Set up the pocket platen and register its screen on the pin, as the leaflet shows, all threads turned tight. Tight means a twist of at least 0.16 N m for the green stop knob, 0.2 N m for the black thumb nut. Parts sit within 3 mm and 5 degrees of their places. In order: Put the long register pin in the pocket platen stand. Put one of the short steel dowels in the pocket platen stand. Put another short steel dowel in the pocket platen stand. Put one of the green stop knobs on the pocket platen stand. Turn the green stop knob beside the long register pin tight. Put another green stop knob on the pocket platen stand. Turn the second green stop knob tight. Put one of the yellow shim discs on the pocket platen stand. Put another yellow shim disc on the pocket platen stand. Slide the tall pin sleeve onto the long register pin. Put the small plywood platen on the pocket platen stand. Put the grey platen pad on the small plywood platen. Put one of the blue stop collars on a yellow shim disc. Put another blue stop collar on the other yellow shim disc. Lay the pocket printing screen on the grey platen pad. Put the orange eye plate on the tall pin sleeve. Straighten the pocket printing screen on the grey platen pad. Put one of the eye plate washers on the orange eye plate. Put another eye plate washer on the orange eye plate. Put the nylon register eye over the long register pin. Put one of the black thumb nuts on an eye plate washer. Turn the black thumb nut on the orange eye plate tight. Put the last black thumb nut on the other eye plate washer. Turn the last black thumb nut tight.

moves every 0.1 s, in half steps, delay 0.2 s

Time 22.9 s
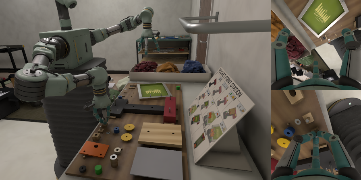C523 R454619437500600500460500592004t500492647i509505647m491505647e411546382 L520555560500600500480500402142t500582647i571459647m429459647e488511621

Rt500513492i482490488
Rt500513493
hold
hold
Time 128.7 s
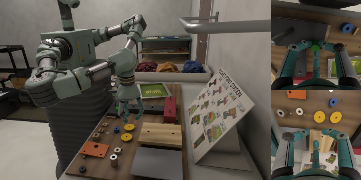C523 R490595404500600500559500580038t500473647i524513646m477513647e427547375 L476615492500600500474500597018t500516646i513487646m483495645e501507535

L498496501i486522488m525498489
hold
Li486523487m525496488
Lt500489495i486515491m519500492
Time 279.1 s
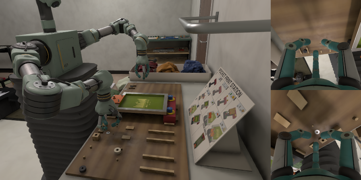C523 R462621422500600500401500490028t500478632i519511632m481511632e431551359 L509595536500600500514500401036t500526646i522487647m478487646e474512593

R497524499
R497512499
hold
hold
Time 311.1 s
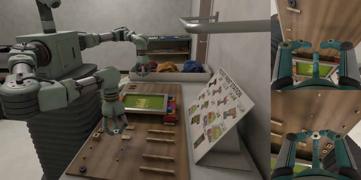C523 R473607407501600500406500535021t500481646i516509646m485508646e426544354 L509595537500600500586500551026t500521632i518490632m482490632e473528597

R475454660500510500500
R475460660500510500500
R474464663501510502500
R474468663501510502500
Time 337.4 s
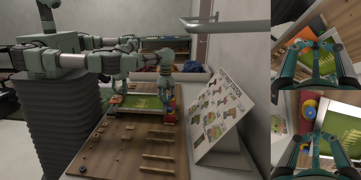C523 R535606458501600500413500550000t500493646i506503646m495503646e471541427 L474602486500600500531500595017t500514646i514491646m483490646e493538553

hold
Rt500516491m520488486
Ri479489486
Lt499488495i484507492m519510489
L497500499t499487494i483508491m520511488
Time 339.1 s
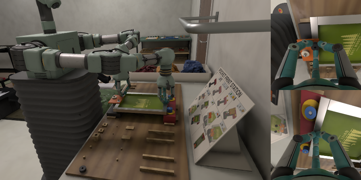C523 R535606458501600500413501550000t500492647i506503647m495503647e471541427 L475603485500600500600500506017t500514646i515491646m484490646e494528551

L500502494498662501500
Rm521488486 L498500494499662498500
L498500494499662498500e496454476
L496500495499662498500
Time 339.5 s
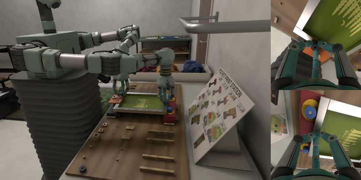C523 R535606458501600500413501550000t500494647i506503647m495503647e471542427 L475603485499600500570500428017t500514646i514491646m484490646e493521548

L496500495500662500500t499488493
L497502497500660500500
L495502498500660500500
L495500498500660500500t499488494i484510491m520510488
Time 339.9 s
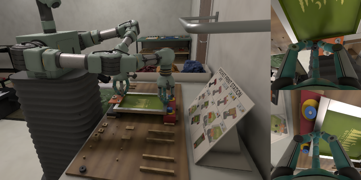C523 R535606458501600500413501550000t500493647i506503647m495503647e471542427 L475603484500600500492500400017t500514646i514491646m483490646e493514545

L496500499500662500500
R495506498 L496500499500662500500
L496500501498662501500e489464483
L496500501498662501500t499488494m521509489
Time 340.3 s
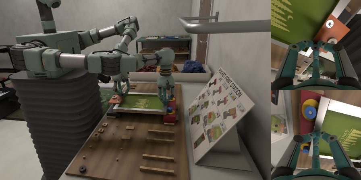C523 R535606458501600500413501550000t500493647i506503647m495503647e471542427 L474603484500600500420500441017t500514646i514491646m483491645e491508542

L496500501498662501500t499487494
L499500503500662500500t499487494
L499500503500660500500t499487493
L499500503500660500500t499487493i484508491
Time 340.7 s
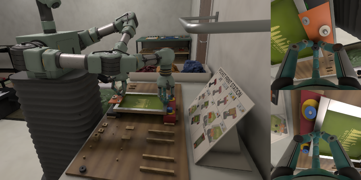C523 R535606458501600500413501550000t500493647i506503647m495503647e471542427 L474603485500600500402500522017t500514646i514492646m483490645e490503539

L501500502500654500500t499487493m521510488
L501500502500614500500t499487493
L500500500500568500500t499487493
Lt499487494m520510489
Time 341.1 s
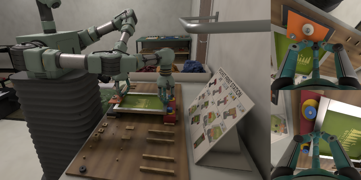C523 R535606458501600500413501550000t500493647i506503647m495503647e471542427 L474603485500600500448500585017t500515646i514492646m484490645e488499537

Lt499487494
Lt499487494
Lt499487493
Lt499490495i487506494m516508492
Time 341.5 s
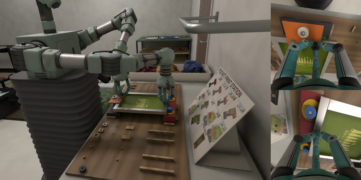C523 R535606458501600500413501550000t500493647i506503647m495503647e471542427 L474603485500600500459500591017t500515646i514492646m484491645e488499537

L499500498500498500500t500497499i496502499m506503498
L499500498500488500500t500501500i501500500m499500500
L499500498500450500500t500502500i502499500m498499500
L500502500500406500500t500503500i502498500m498498500
L500500500500370500500t500504500i503497500m497498500e509524512
L500500500500352500500t500508500i506495500m494496500
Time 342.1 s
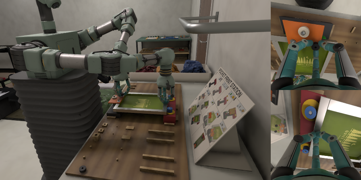C523 R535606458501600500413501550000t500493647i506503647m495503647e471542427 L474603485499600500449500586022t500517646i517491646m482490646e489500537

L497498499500346500500t500507500m495497501
L497498499502342499500i503498500m498499501
L497498499502342499500
L497498499502340499500
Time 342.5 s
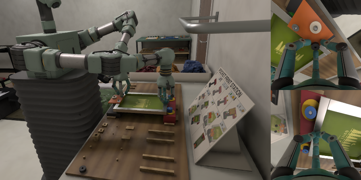C523 R535606458501600500413501550000t500493647i506503647m495503647e471542427 L474603485499600500404500527036t500525647i522487646m477486646e490504540

L499498498500340500500
L499498498500340500500e508536516
L500498500500340500500
L497498499500342500500
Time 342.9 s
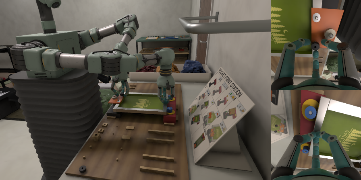C523 R535606458501600500413501550000t500493647i506503647m495503647e471542427 L474603485499600500416500445036t500526647i522487646m477487647e491509543

L497498499500342500500
L497498499502342499500
L499498498502340499500
L499498498502340499500
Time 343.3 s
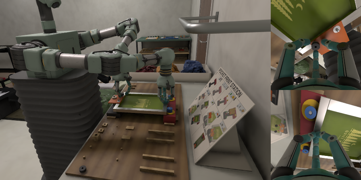C523 R535606458501600500413501550000t500493647i506503647m495503647e471542427 L474603485499600499485499401036t500526647i522487646m477487647e493515546

L499498498500340500500e504542518
L497498499500340500500
L497498499500340500500
L497498499502342499500
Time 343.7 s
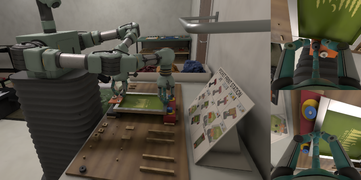C523 R535606458501600500413501550000t500493647i506503647m495503647e471542427 L474603485500600500565500424036t500526647i522487646m477487647e493521548

L499498498502342499500
L499500498502342499500
L499500498500340500500
L497498499500340500500
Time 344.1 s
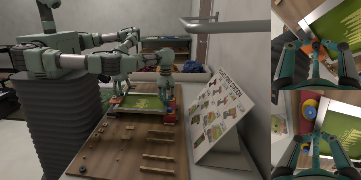C523 R535606458501600500413501550000t500493647i506503647m495503647e471542427 L474603485500600500600500498036t500526647i522487646m477487647e494529550

L498498501500340500500e498550511
L498498501500348500500t500496500i497502500m504502500
L499498498500390500500t500495500i496502500
Lt500495500i496502500m504503500
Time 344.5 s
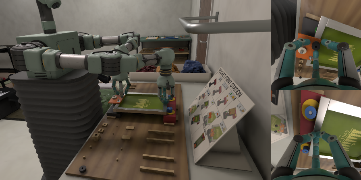C523 R535606458501600500413501550000t500493647i506503647m495503647e471542427 L474603485500600500568500574036t500526647i522487646m477487647e494536552

Lt500495500i496503500m504503500
L497498499500502500500t500495500i496503500m504503500
L499498498500548500500t500495500i496503500m505502500
L499498498500594500500t500501500i496502500m505502500
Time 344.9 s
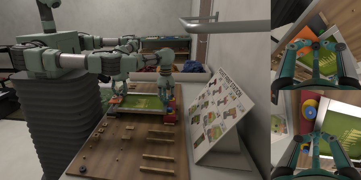C523 R535606458501600500413501550000t500493647i506503647m495503647e471542427 L474603485500600500536500593024t500520647i518490646m482490647e493539552

L499498498500630500500t500496498i497502498m504502498
L499498498500648500500t500490495i490506494m510506494
L497498499500656500500t500486494i487509492m514506492
L497498499500658500500t500487494i486510492m515506492
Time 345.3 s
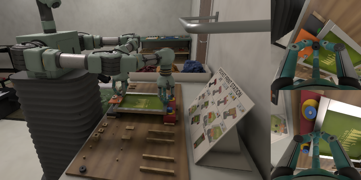C523 R535606458501600500413501550000t500493647i506503647m495503647e471542427 L475603485500600500575500567020t500519647i516490647m484492647e494534551

L497498499500660500500t500486494i484512491m517507491e500446489
L497496499500660500500t500485493i483513489m519508490
L499496498500660500500
L500496500500658500500i483514489
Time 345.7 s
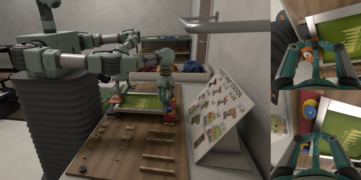C523 R535606458501600500413500550000t500493647i506503647m495503647e471542427 L475603485500600500599500489018t500517646i515490646m485493646e494526549

L500496500498658501500m518507490
L500496500498658501500
L500496500498660501500
L499496498499660498500e493454481
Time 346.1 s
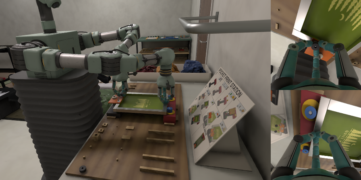C523 R535606458501600500413501550000t500493647i506503647m495503647e471542427 L475603485499600500558500418017t500516646i515490646m485493646e493519547

L499496498499660498500
L501496497499660498500i483515489m519507489
L501496497500660500500
L501496497500660500500
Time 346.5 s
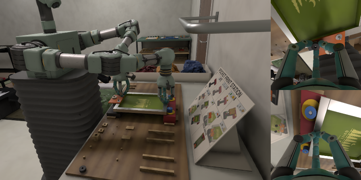C523 R535606458501600500413501550000t500493647i506503647m495503647e471542427 L474603485500600500477500403017t500516646i515490646m485493646e492512544

L501496497498658501500
L501496497498658501500
L501496497498658501500i484515489m520506490e490468478
L501496497499660498500
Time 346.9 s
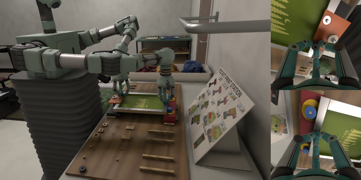C523 R535606458501600500413501550000t500493647i506502647m495503647e471542427 L474604485500600500412500453017t500517646i515491646m485493646e491507542

L501496497499660498500
L499496496499660498500
L499496498500660500500
L499496496500652500500
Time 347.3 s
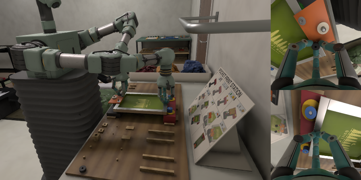C523 R535606458501600500413501550000t500493647i506502647m495503647e471542427 L475604485500600500406500535017t500517647i516492646m486493646e489502539

L499496498500612500500
L497496499500566500500
L497496499t500487494i485512490m515505492
Lt500490495i487510492m512503494
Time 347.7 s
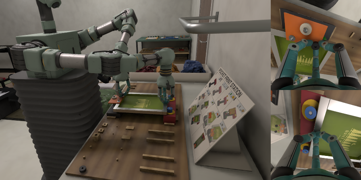C523 R535606458501600500413501550000t500493647i506502647m495503647e471542427 L475604485500600500454500589017t500517647i516492646m487492646e488499536

Li486511492
hold
Lt500492497i489508494m509503496
Lt500497499i496503498m503501499
